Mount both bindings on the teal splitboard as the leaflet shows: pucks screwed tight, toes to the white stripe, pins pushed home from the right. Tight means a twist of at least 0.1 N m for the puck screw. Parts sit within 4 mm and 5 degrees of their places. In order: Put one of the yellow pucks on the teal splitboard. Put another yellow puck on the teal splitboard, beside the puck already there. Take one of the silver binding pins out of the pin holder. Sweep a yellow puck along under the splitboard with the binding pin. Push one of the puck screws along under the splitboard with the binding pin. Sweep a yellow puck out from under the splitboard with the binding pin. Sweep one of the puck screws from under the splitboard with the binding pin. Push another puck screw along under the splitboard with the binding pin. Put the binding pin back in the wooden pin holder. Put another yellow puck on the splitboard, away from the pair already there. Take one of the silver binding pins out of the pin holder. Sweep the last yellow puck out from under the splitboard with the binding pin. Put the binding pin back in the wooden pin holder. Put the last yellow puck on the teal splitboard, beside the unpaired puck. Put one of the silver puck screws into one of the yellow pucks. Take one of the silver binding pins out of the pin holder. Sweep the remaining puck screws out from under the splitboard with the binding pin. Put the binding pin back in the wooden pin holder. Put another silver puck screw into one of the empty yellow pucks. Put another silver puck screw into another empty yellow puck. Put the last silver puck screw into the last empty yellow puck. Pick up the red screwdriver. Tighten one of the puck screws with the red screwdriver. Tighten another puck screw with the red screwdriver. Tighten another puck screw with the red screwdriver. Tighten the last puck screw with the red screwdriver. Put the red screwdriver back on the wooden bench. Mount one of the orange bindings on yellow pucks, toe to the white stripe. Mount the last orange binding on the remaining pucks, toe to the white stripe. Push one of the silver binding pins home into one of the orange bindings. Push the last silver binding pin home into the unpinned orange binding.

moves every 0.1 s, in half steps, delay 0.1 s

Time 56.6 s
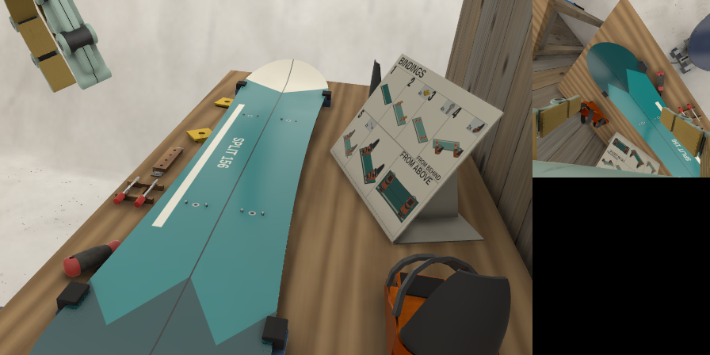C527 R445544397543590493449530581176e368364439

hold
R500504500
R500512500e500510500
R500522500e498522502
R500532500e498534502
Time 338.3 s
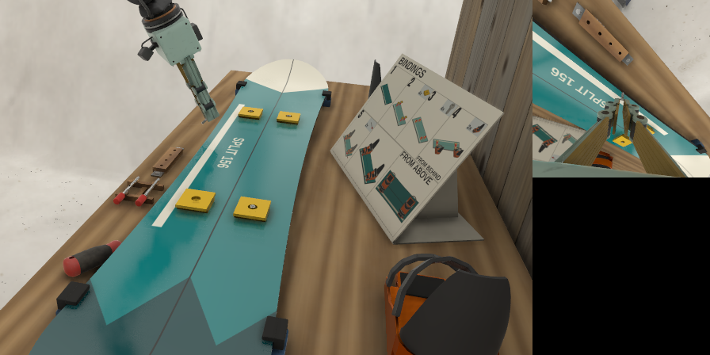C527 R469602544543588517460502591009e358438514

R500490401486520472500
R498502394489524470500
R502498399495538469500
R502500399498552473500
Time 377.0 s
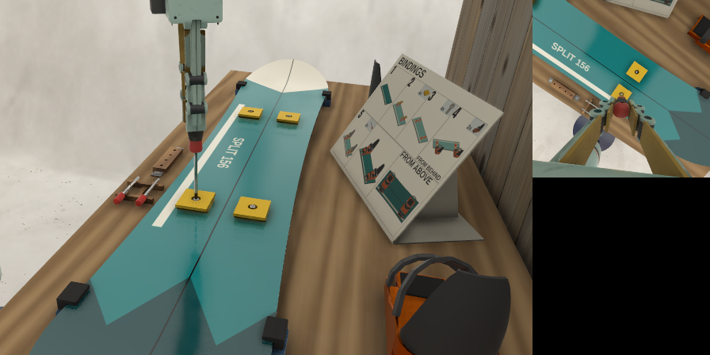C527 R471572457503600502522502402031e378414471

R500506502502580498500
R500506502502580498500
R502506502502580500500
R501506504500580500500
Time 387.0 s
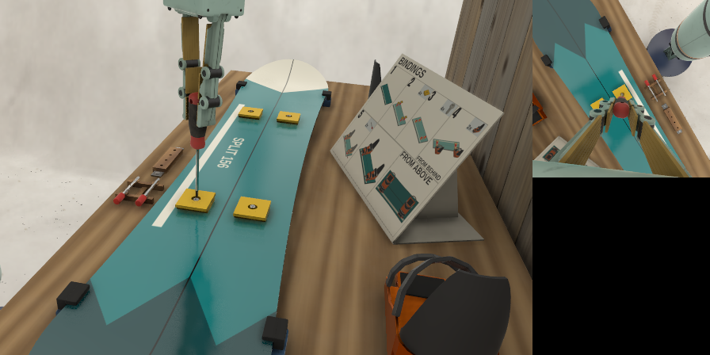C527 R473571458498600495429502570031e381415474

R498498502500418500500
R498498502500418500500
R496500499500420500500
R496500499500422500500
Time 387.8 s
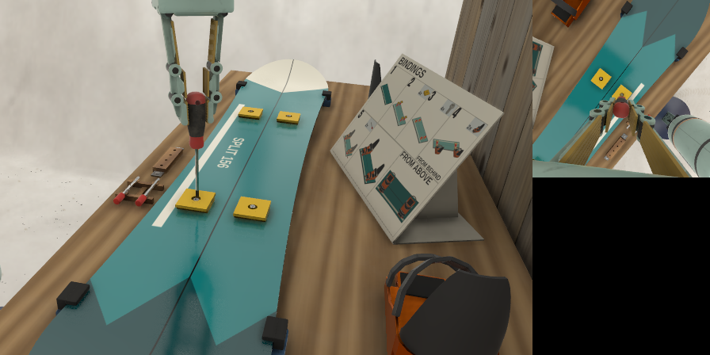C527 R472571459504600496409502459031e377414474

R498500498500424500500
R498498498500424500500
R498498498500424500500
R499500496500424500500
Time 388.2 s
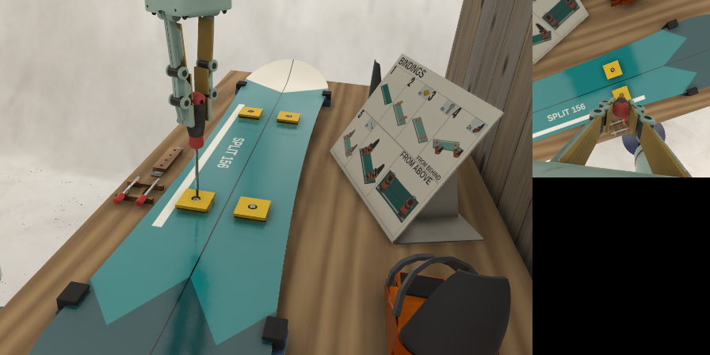C527 R471571458505600499445502416031e376413473

R499500496500424500500
R499500496500424500500
R501500496500424500500
R503500496500424500500
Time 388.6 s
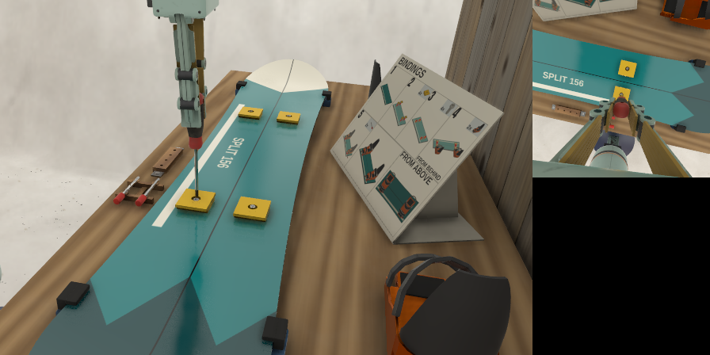C527 R471571457505600502499502400031e376413472

R503500496500422500500
R500500498500422500500
R502500498500422500500
R503500496498420498500
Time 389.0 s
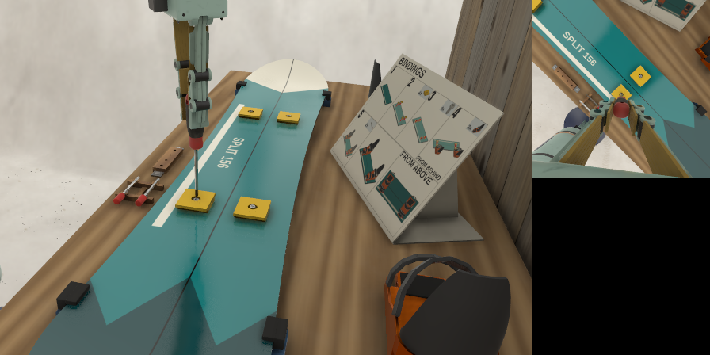C527 R471571457503600504554502416031e377414470

R505500497500420500500
R502500498500418500500
R504500499500416500500
R504498501500416500500
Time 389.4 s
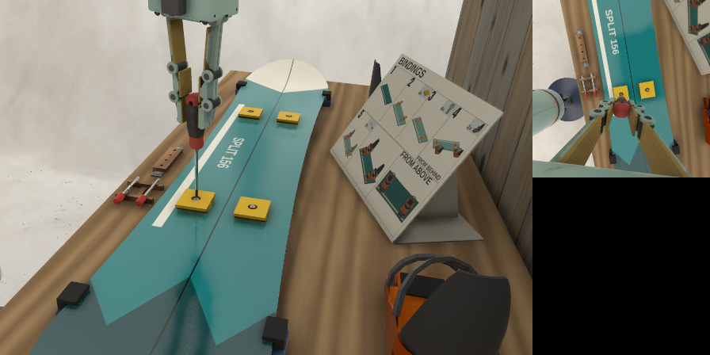C527 R472571456500600505592502461031e380415470

R504498501500416500500
R504500501500414500500
R504500501500414498500
R502508502500436498500
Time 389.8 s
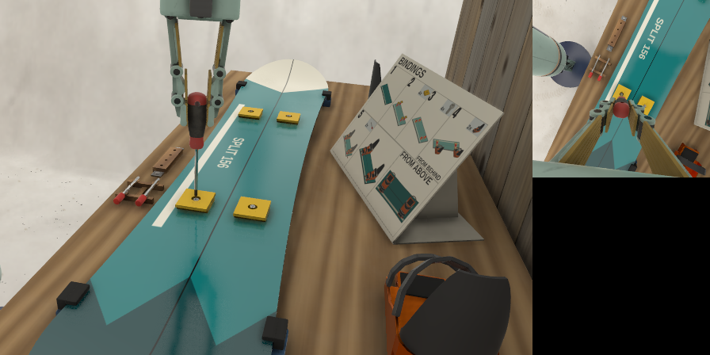C527 R473571456497600505597502523031e382416470

R500516500500470500500
R500516500500516500500
R498508500500556500500
R496504499500580500500
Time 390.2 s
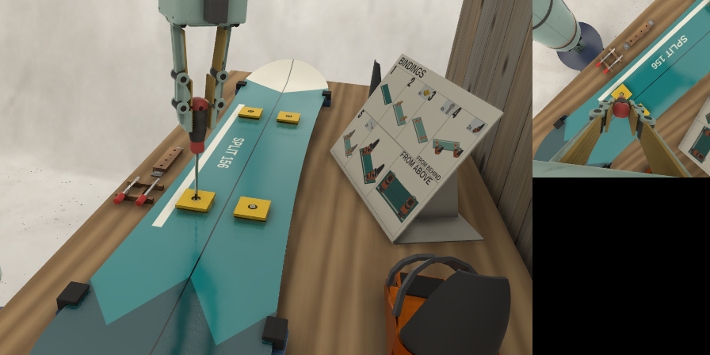C527 R473573456496600504589502545031e384417470

R496504499500588500500
R496504499500588500500
R496504499500586500500
R498504500500584500500
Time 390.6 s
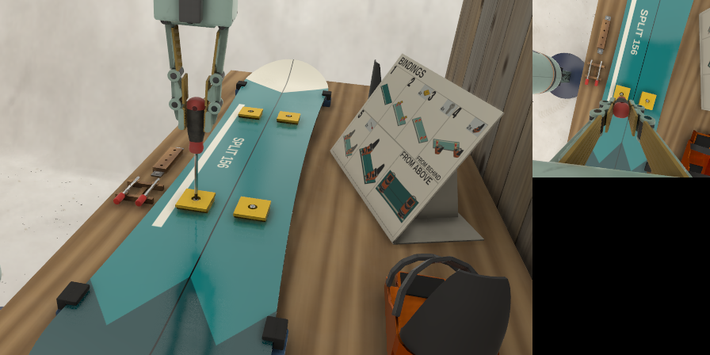C527 R472573456500600505598501479031e381416469

R498504502500584500500
R498504502500582498500
R498504502500580498500
R500504502500580500500
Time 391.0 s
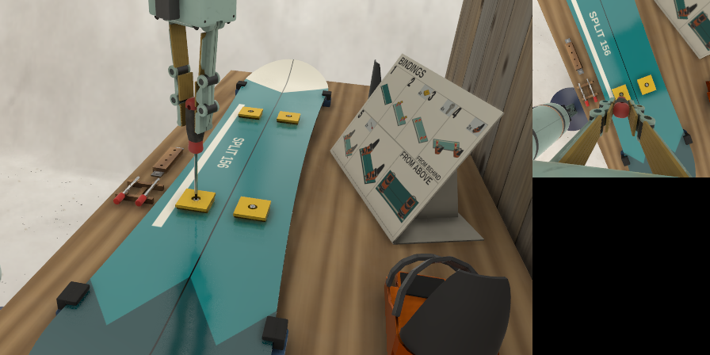C527 R471573456502600504573501432031e379415470

R499504504500580500500
R497504504500580498500
R497504504500578498500
R499504504500578498500
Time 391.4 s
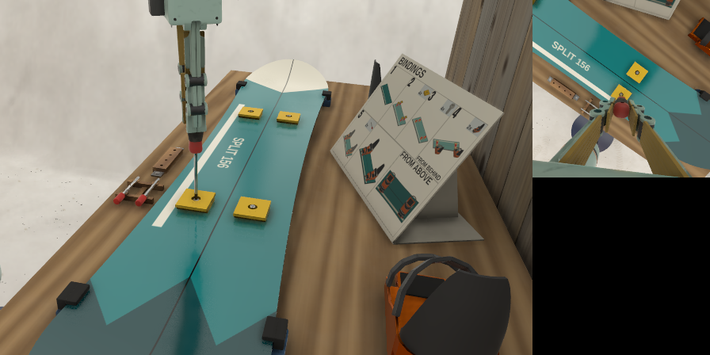C527 R471573457504600503524501403031e377414471

R501504504500578500500
R502504502502578500500
R502504502502578500500
R502504502502578498500
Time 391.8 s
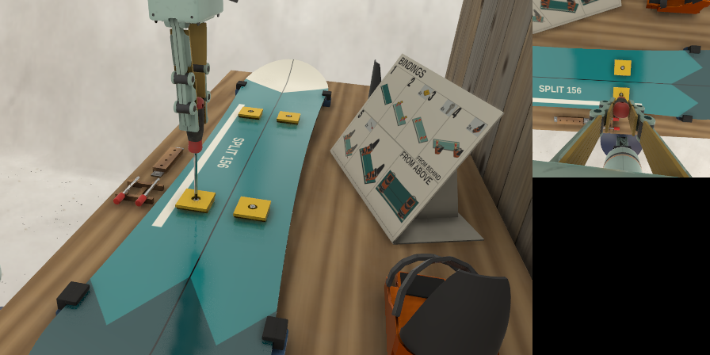C527 R471573458505600499461501408031e377414472

R503504505500578498500
R504504503500578498500
R504504503500576498500
R504504501502576498500
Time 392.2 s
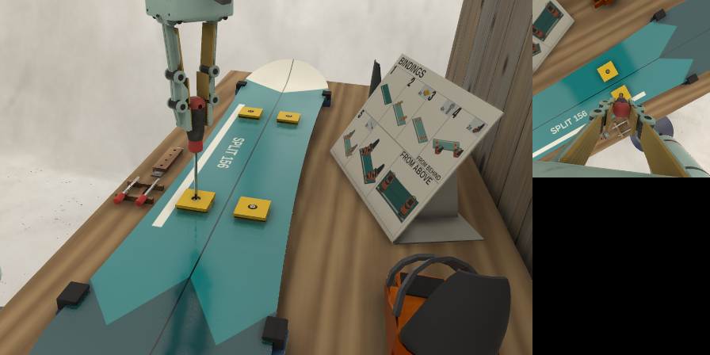C527 R471573458504600497422501438031e378414473

R504504501502578498500
R504504501500580498500
R504504503500580498500
R504504501500580498500
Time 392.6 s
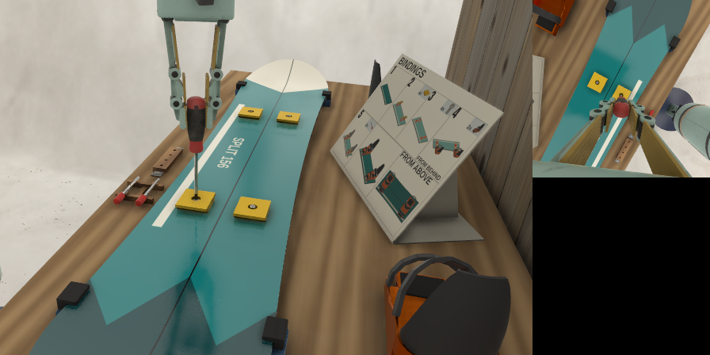C527 R472573459501600495401501489031e380415474

R506504499500580498500
R506504499500582498500
R504504499501582496500
R502504498499584496500
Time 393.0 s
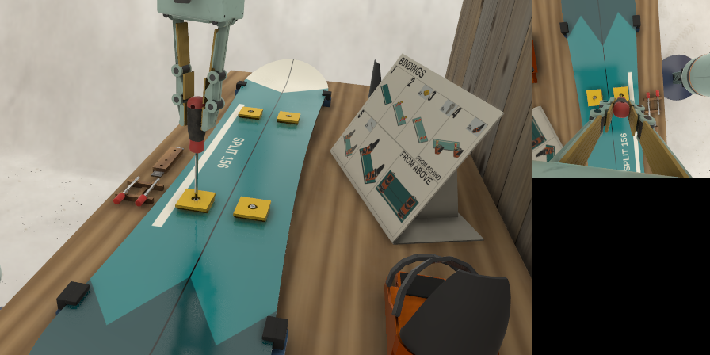C527 R473573459497600495411500546031e383416474

R505504497499586496500
R505504497498578498500
R503504496500548498500
hold
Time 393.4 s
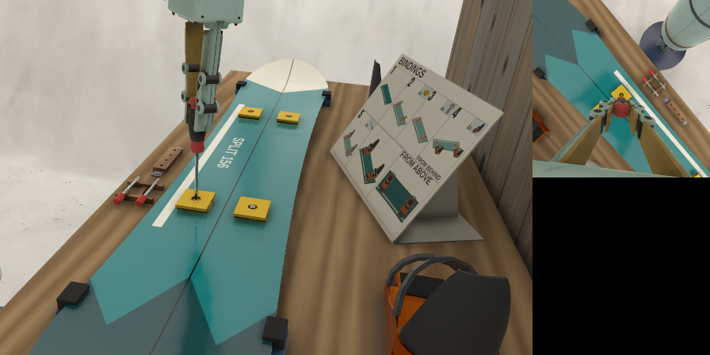C527 R473573458495600497453500588031e384417473

hold
hold
hold
hold
